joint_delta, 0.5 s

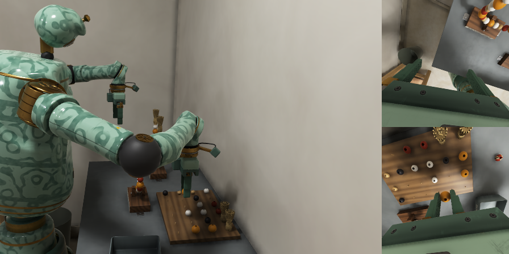R joints 79 53 -76 109 113 -111 98, 477 -257 121, 1 0 -100, -13 -99 0, 24. L joints 81 79 -63 133 135 -121 95, 360 332 214, 0 -1 -100, 1 -100 1, 110. Torso joints 276. Base. Camera 123 -1173 583, 35 90 -25, 94 -35 6

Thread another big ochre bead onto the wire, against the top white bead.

R673461448634685421732476 B500500500
